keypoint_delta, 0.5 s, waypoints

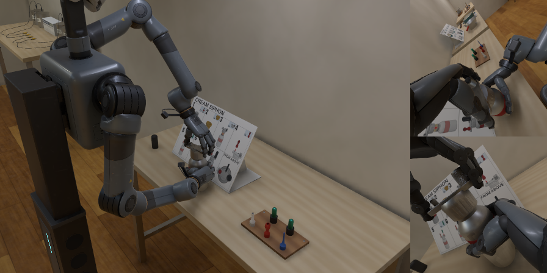R -44 919 1379, -32 30 90, 94 0 33, 63, tips 17 5 124, 27 85 125, 6 86 124, -16 90 121. L -42 818 1362, -1 100 5, -78 -4 63, 93, tips 17 11 122, 28 -96 124, 6 -101 125, -17 -93 121. Base. Camera 1010, -1 49 87, 100 1 0

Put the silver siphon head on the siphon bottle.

R500500500514500505486500495t503528499i500485500m499492498r500492500 L499500497498502498508498496t500504498i500495500m500495500r500496500 B500500500
